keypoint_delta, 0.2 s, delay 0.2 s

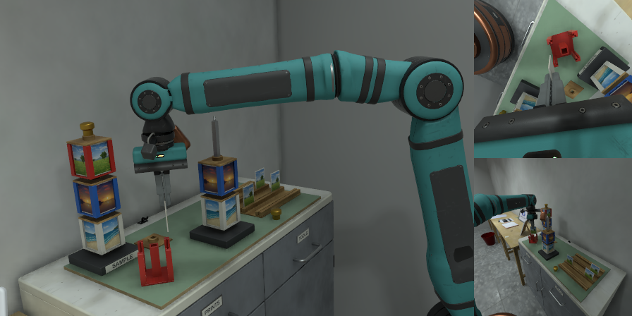R -179 339 949, 0 100 1, -99 0 -17, 1. Camera 520, -1 26 97, 100 6 0

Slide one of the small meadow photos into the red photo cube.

R498518481496501497505501498
